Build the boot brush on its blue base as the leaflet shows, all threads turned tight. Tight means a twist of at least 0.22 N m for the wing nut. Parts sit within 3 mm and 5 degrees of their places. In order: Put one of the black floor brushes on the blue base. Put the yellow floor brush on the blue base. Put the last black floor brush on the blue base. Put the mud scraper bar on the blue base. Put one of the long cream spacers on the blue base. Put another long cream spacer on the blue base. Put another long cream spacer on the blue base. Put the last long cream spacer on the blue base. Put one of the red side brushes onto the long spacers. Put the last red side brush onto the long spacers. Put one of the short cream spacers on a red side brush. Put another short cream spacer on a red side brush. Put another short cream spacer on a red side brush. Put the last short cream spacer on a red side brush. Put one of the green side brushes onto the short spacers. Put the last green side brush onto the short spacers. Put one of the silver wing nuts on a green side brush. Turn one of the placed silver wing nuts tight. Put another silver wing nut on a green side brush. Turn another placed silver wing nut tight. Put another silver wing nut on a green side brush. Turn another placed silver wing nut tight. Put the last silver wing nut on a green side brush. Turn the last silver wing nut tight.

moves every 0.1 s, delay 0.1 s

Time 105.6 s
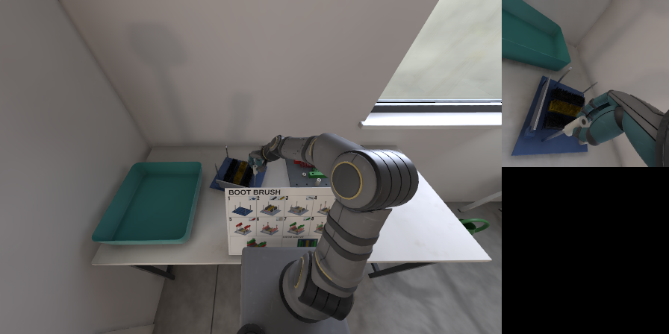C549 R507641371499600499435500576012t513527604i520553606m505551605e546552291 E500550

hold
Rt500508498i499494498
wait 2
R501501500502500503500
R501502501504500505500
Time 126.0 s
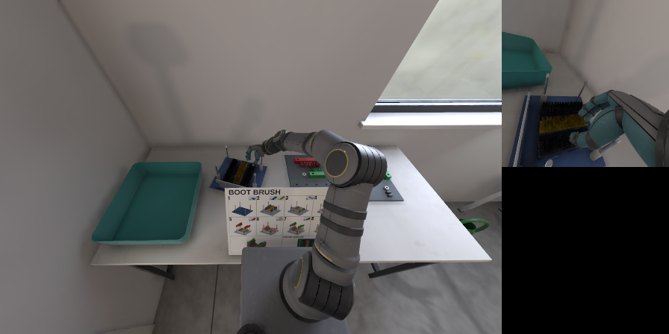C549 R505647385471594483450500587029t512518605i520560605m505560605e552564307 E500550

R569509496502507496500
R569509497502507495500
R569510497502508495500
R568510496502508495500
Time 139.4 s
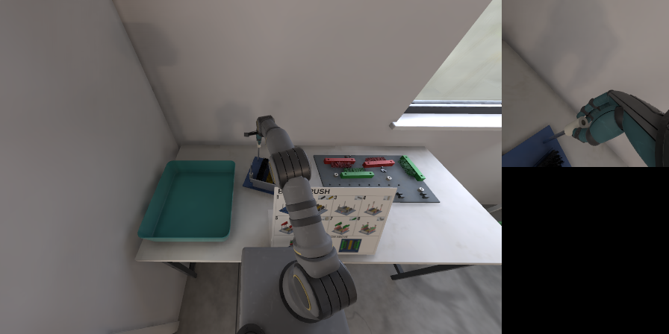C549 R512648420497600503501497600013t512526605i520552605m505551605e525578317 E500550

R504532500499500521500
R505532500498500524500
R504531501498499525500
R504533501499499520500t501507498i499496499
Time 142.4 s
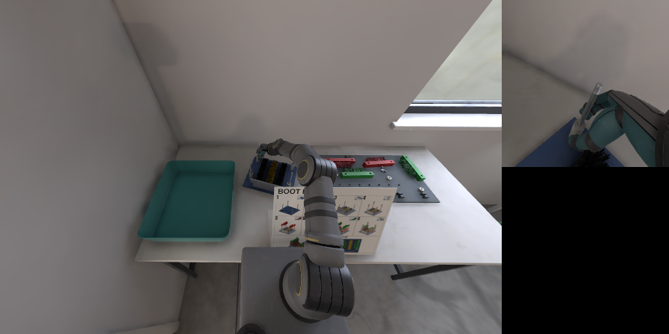C549 R513672420456590500501501600043t513512605i520567606m505568606e548594326 E500550

R525464498500499496500
R537466498500498493500
R549468497500498492500
R555469497500498491500
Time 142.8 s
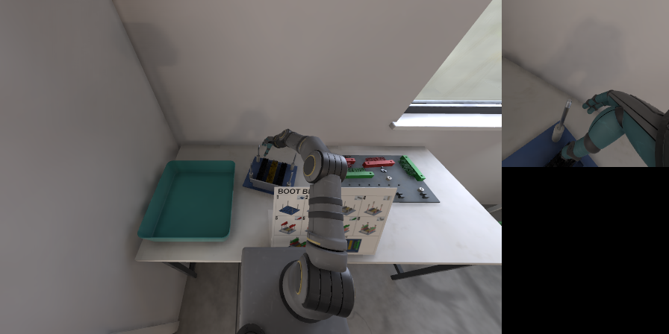C549 R523659419462593500500500600070t512498605i520580606m505581606e549585323 E500550

R557471496500498490500
R557473497500498490500
R557478497500497490500
R558483497500497490500
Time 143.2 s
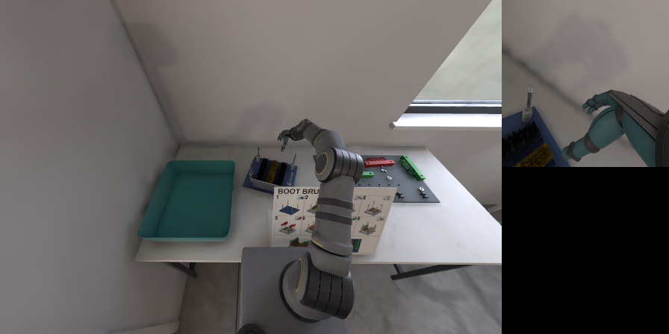C549 R544649418474596499497500600070t512498605i520581606m505581606e555579319 E500550

R558490496500498490500
R557498496501498490500
R551509497501498491500
R544521498501498492500
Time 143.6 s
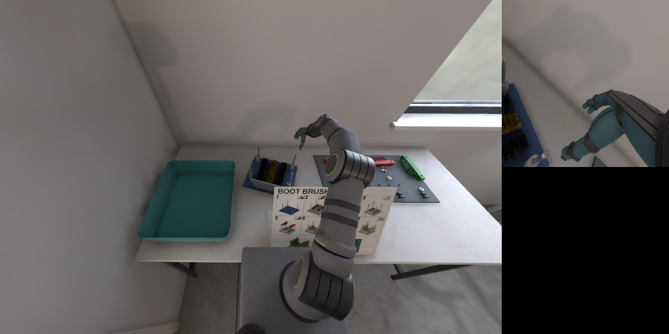C549 R566646417486599499494500600070t512498605i520581606m505581606e561579317 E500550

R540534498500499492500
R539542498501499493500
R536544498501499493500
R531540498501499494500
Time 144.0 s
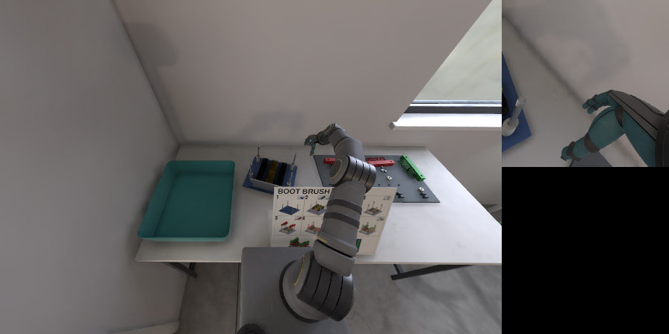C549 R581659416495600499492500600070t512498605i520581606m505581606e566587319 E500550

R519526498
hold
hold
hold
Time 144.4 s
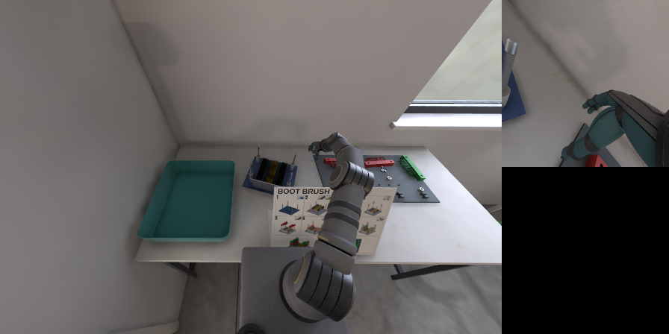C549 R588667415500600500491500600070t512498605i520581606m505581606e570594320 E500550

hold
hold
hold
R499499500
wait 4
B500495500
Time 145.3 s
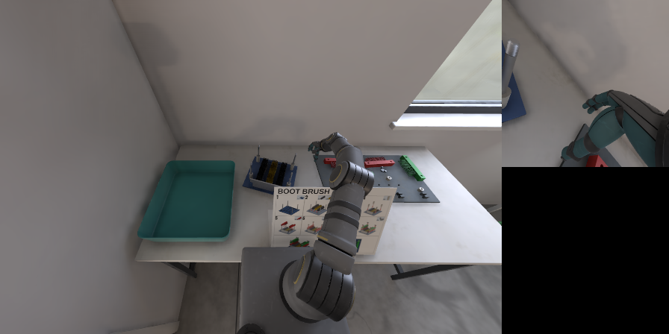C549 R588667415500600500491500600070t512498605i520581606m505581606e569594320 E500550

B500485500
B500474499
B500465499
B500456499
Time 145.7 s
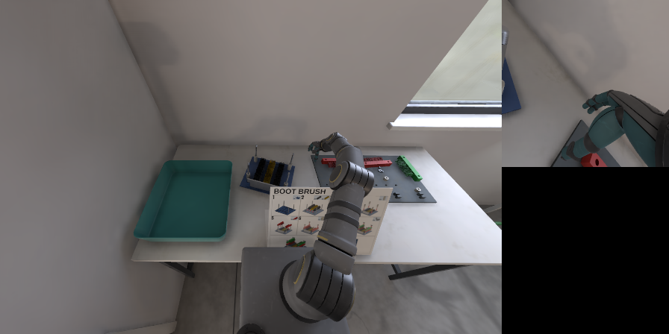C549 R588667415500600500491500600070t512498605i520581606m505581606e572594320 E500550

B500448499
B500442499
B501438498
B501434498
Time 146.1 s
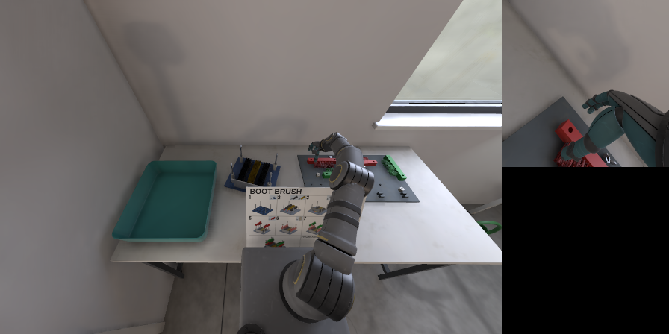C549 R588667415500600500491500600070t512498605i520581606m505581606e570594320 E500550

B500432498
B500432499
B500434499
B500437499
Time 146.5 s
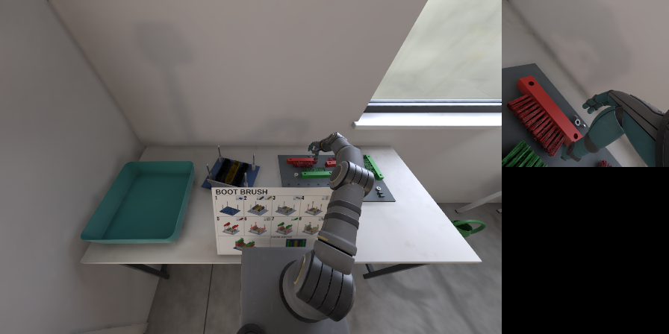C549 R587667416500600500491500600070t512498605i520581606m505581606e569594320 E500550

B500442498
B500449498
B500457499
B501465500
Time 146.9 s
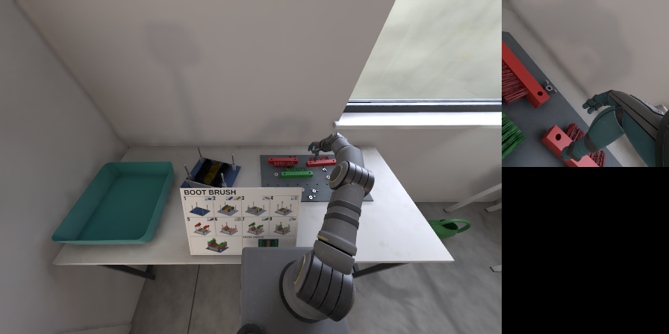C549 R587667415500600500491500600070t512498605i520581606m505581606e569594320 E500550

B501475500
B500485499
hold
hold
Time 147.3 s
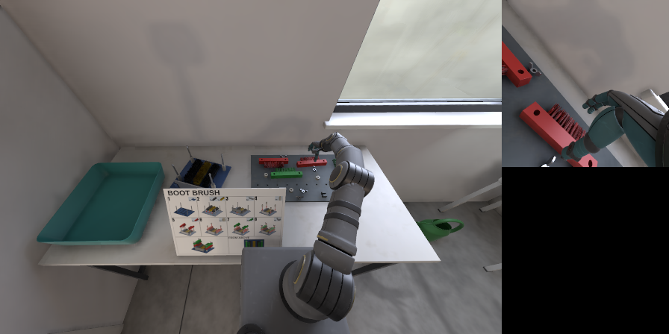C549 R587668415500600500491500600070t512498605i520581606m505581606e569594319 E500550

hold
hold
hold
R501506502
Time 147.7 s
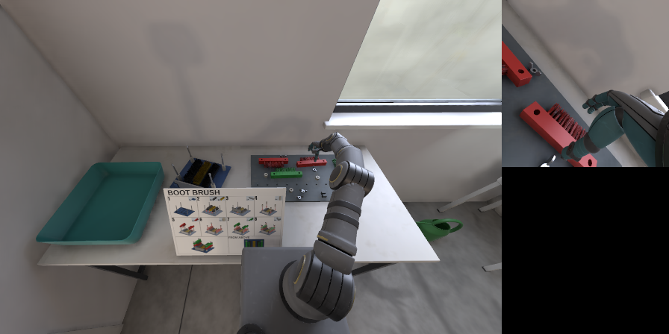C549 R588667415500600500491500600070t512498605i520581606m505581606e569594320 E500550

R502512504500499500500
R502512504
hold
hold
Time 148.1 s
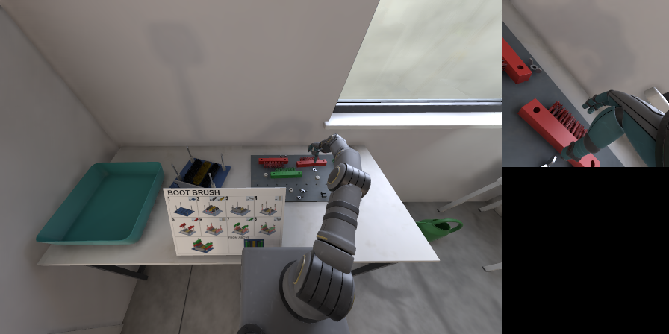C549 R588671417500600500490500600070t512498605i520581606m505581606e569598321 E500550

hold
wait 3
R500510499
R500521498500501500500
R500526498
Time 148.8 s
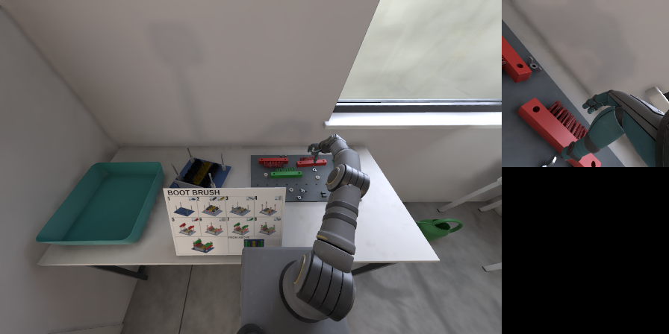C549 R588672417500600500490500600070t512498605i520581606m505581606e570599321 E500550

R500522499
R500513500
R500506500
hold
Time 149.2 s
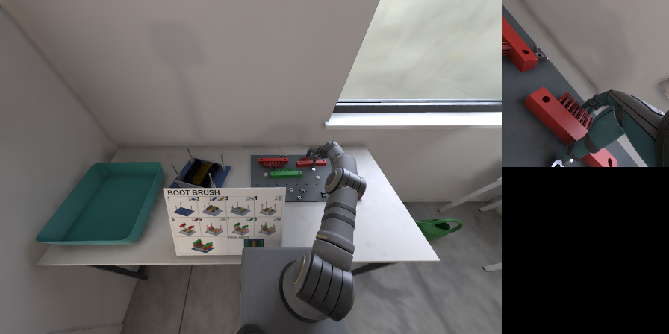C549 R588680416500600500491500600070t512498605i520581606m505581606e570604322 E500550

hold
Rt500502500i500499500m500498500
Rt500507500i500493500m500493500
Rt500511500i500490500m500489500
Rt500510500i500490500m500489500
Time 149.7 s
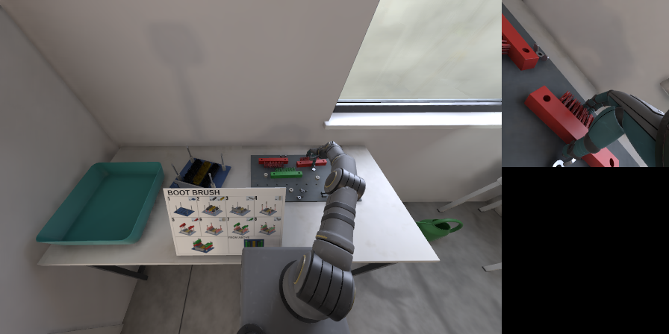C549 R588680416500600500491500600061t513502605i520576606m505576606e570604322 E500550

Rt500510500i500490500m500488500
Rt500501500i500502500m500499499
Rt500506500i499501500m500499499
Rt500511500i499499500m500498499
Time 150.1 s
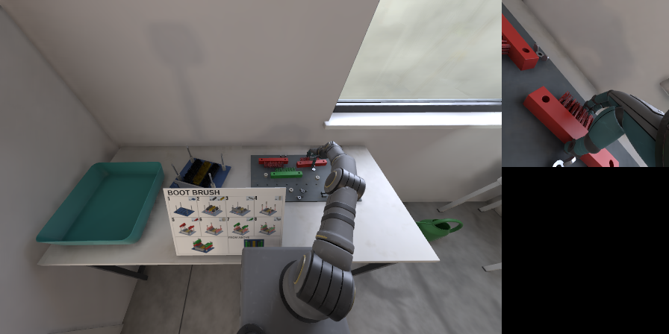C549 R588680416500600500491500600054t513505605i520573606m505572606e570604322 E500550

Ri499496500m500495499
Rm500494499
Ri500495500
hold
Rt500510499
hold
R500498500
R500488500
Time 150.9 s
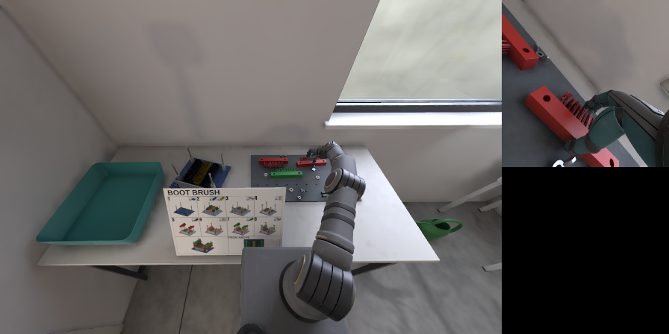C549 R588680416500600500491500600053t513507605i520572606m505572605e570604322 E500550

R499477500
R491469498500498500500
R480468495500495500500
R464472492500490500500
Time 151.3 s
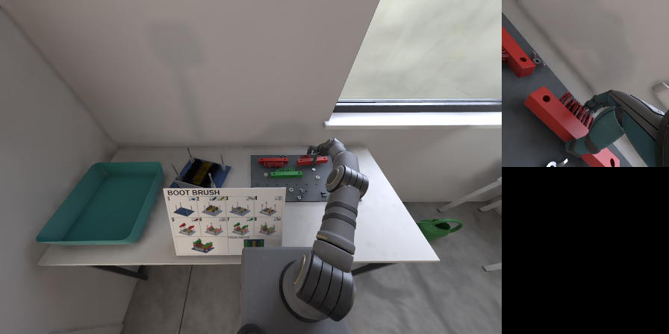C549 R586672416500600500490500599053t512507605i520572606m505572605e569595320 E500550

R450478489500487500500
R440483487500484500500
R434484486500483500500
R433485486499483500500
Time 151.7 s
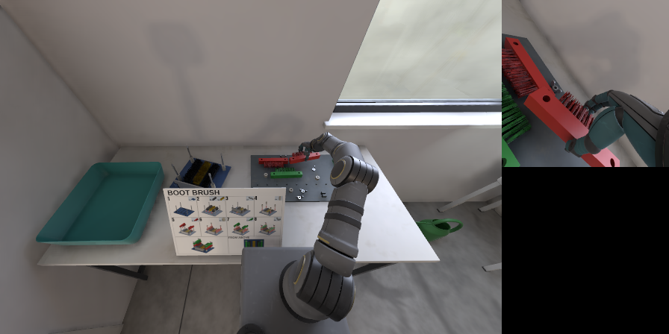C549 R571665413500600500476500597053t512507605i520572606m505572605e567586318 E500550

R433484486499483500500
R433484486500483500500
R433484486500483500500
R432485486500483501500
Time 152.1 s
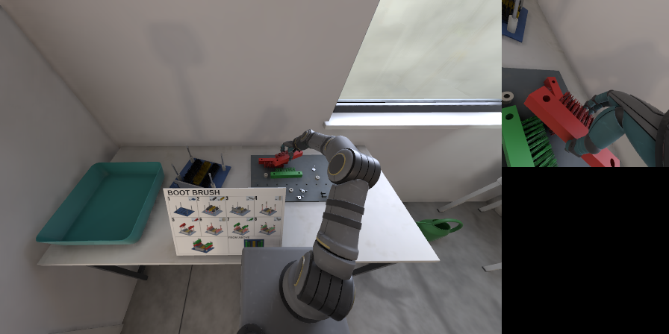C549 R546660407501600500455500589053t512507605i520572606m505572605e561577315 E500550

R433485486499483501500
R434484486499483500500
R433484486500483500500
R433484486500483500500
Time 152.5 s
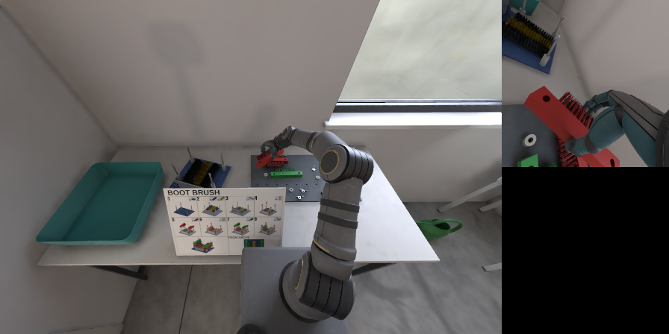C549 R520654402500600500437500577053t512507605i520572606m505572605e554573315 E500550

R434484486500483501500
R434484486500483501500
R434485485500483500500
R434486485500483500500
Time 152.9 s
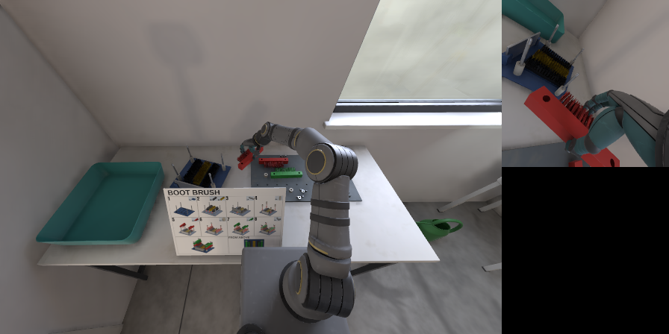C549 R495648397500600500421500562053t512507605i520572606m505572605e545572316 E500550

R434487486500483500500
R436490487500483501500
R439493487500484501500
R450500489500487500500
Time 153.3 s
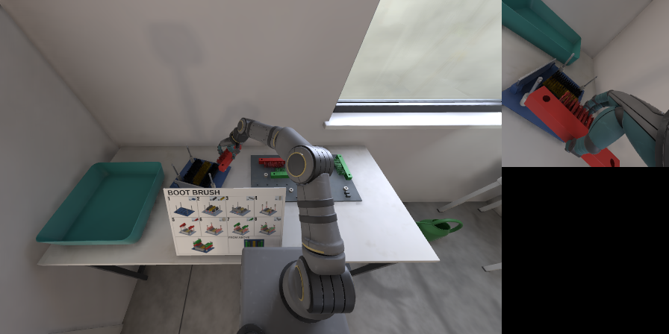C549 R468644391500600500408500540053t512507605i520572606m505572605e531578319 E500550

R463507492500491500500
R479507495500495500500
R492504498
hold
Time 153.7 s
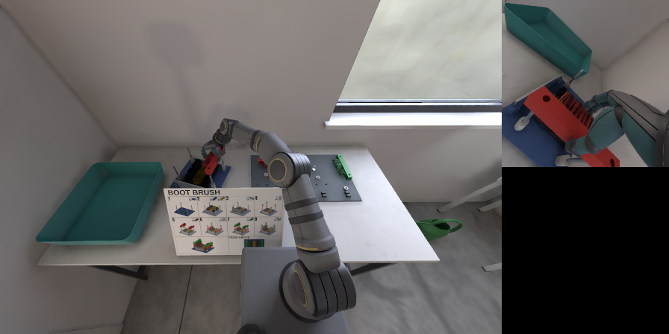C549 R455646388501600500405501530053t512507605i520572606m505572605e525584321 E500550

hold
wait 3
R502498500
hold
hold
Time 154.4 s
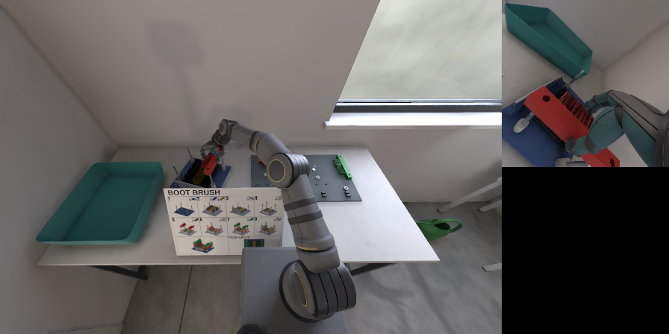C549 R455646388500600500405500530053t512507605i520572606m505572605e525584321 E500550

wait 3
Rt501510500
hold
hold
R501501500499500501500
R501502500499500502500
R501504500
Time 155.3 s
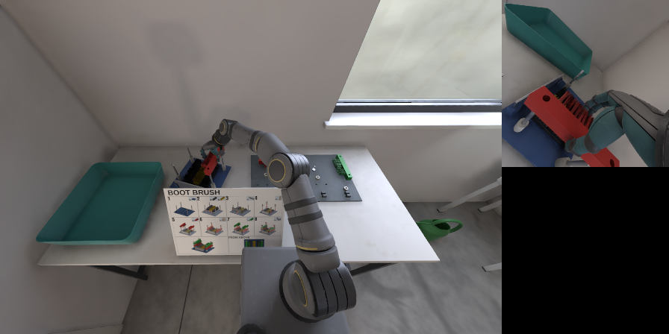C549 R455646389500600500405500530053t513507605i520572606m505572605e525584321 E500550

R500504500
R500505500
R501505500
R501505500
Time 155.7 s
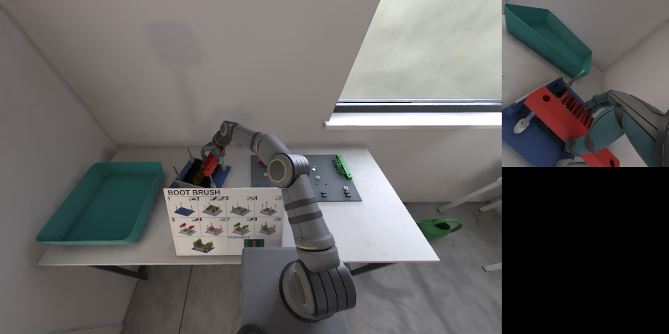C549 R455648389499600499405499530053t513507605i520572606m505572605e526585321 E500550

R501504500
R501502500
hold
hold
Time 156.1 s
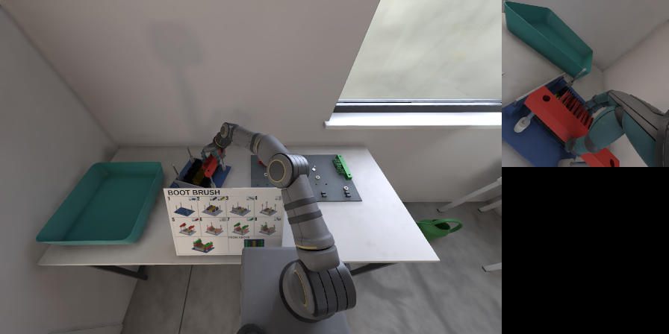C549 R455650389499600499405499530053t513507605i520572606m505572605e526586322 E500550

hold
R501512500
R501526500
R501539500
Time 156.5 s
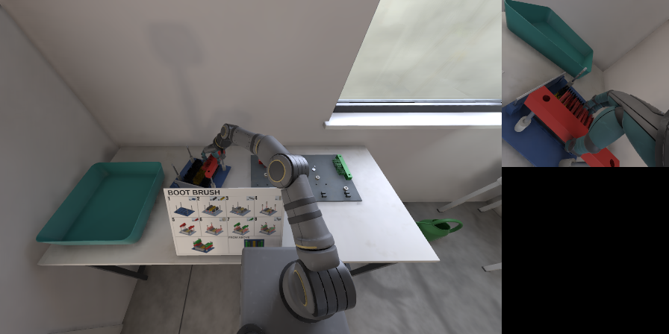C549 R455652389499600499405499530053t513507605i520572606m505572605e526586322 E500550

R501541500
R501537499
R501528499
R501516500
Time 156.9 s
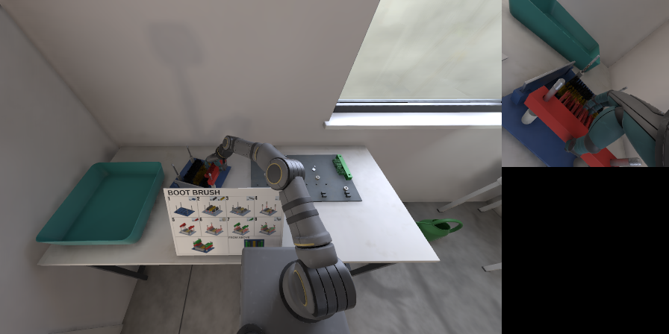C549 R455668388499600499405499530053t513507605i520572606m505572605e525594325 E500550

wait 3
Rt500505500i500498500m500497500
Rt500499500i500499500m500499500
Ri500501500m500501500
Rt500499500i500502500m500502500
Rt500498500i500503500m500503500
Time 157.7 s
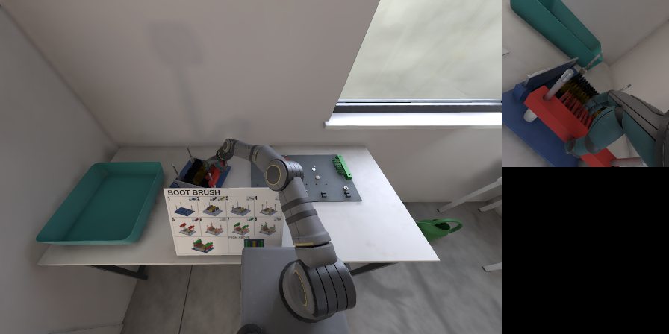C549 R455670389499600499405499530055t513505605i520573606m505573605e525595325 E500550

Rt500497500i500503500m500503500
Rt500494500i500506500m500506500
hold
hold
hold
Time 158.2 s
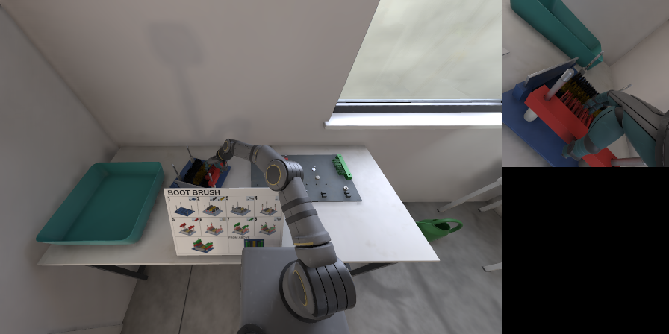C549 R455670389499600499405499530067t513500605i520579606m505579606e525595325 E500550

hold
hold
R501489500
R501477500
R504463501500501500500
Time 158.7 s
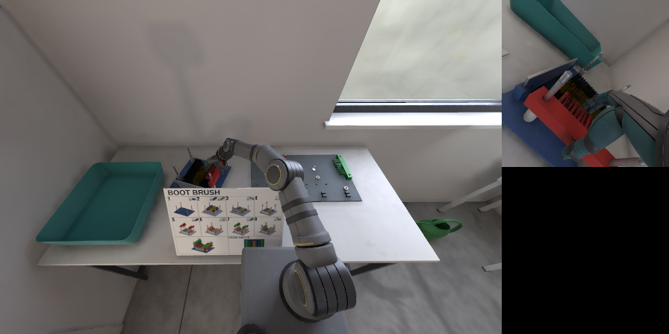C549 R455668389499600499405499530069t513498605i520580606m505580606e525595325 E500550

R508456502501503500500
R515454504502507499500
R522457506502511499500
R532469510503516498500
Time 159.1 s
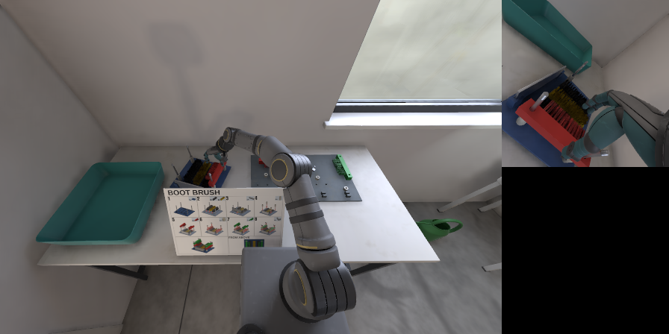C549 R458652390499600501406499535069t513498605i520580606m505580606e527585322 E500550

R542482513505520497500
R550494516506524496500
R554501517506527496500
R556510518506528495500
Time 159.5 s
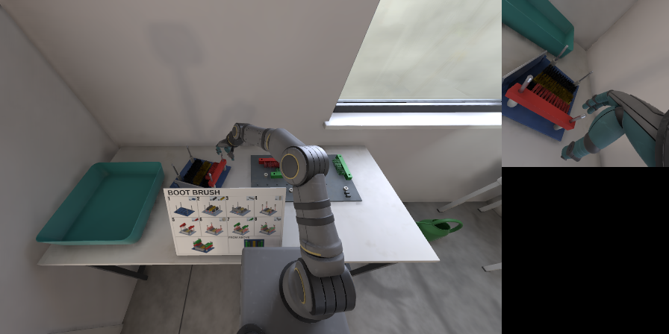C549 R474646395504600507419499559069t513498605i520580606m505580606e532573316 E500550

R557516519505528494500
R557522519505528493500
R557525519504529492500
R556528519504529492500
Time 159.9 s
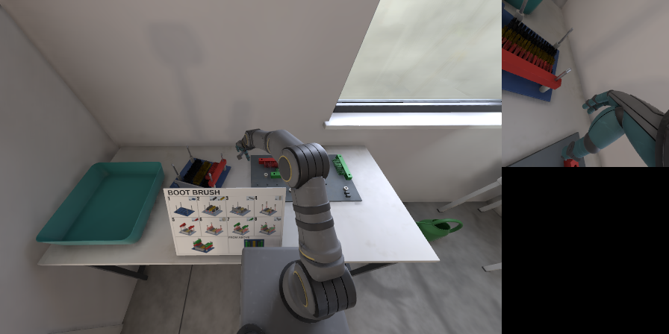C549 R495653402515598510446500584069t513498605i520580606m505580606e529569312 E500550

R556529520503528492500
R555530520503528491500
R553529519502527491500
R543527516502522492500
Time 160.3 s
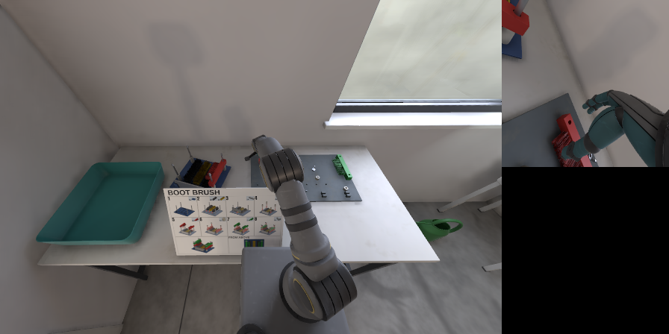C549 R516663409527596505480500598069t513498605i520580606m505580606e519576314 E500550

R533525512501517494500
R519517507
R508508503500504498500
hold
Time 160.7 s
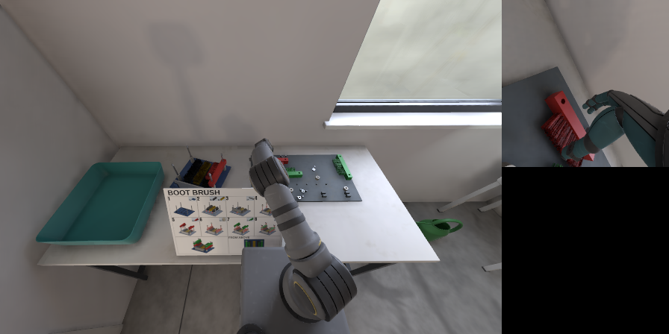C549 R528671413534594500499500600069t513498605i520580606m505580606e513588318 E500550

hold
hold
hold
hold
R501500500
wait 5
R508509499
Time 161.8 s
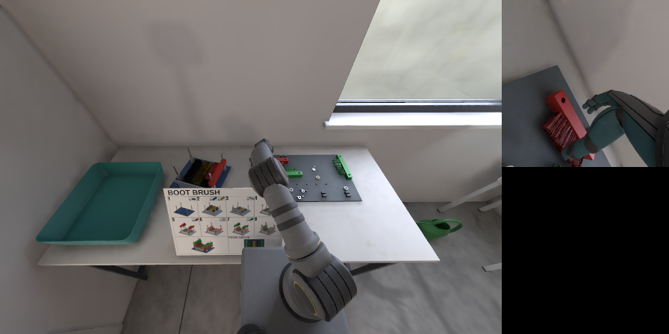C549 R528671413534594500499500600069t513498605i520580606m505580606e513588318 E500550

R513517499501501501500
R513523499
R507522500
R502515500500500500500
